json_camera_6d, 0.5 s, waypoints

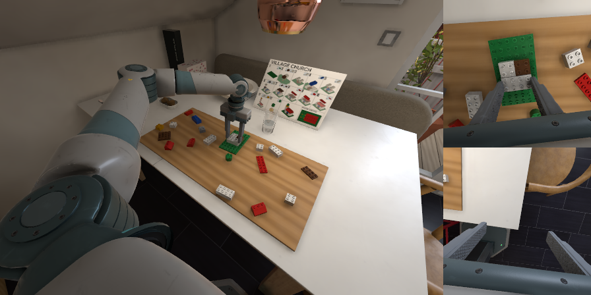R 471 169 174, 0 73 69, 78 43 -45, 128. L 59 -48 814, 0 73 69, 84 37 -39, 57. Base. Head 38 43. Camera 575, 0 -73 -69
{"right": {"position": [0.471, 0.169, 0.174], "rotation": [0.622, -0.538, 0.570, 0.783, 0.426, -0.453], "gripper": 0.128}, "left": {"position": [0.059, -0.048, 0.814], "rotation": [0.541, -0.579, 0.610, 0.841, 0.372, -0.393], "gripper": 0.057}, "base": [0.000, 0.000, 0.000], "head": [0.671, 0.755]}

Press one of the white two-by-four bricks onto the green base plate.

{"right": {"position": [0.471, 0.170, 0.174], "rotation": [0.622, -0.538, 0.569, 0.783, 0.426, -0.453], "gripper": 0.128}, "left": {"position": [0.059, -0.039, 0.822], "rotation": [0.541, -0.576, 0.612, 0.841, 0.372, -0.393], "gripper": 0.047}, "base": [0.000, 0.000, 0.000], "head": [0.670, 0.755]}
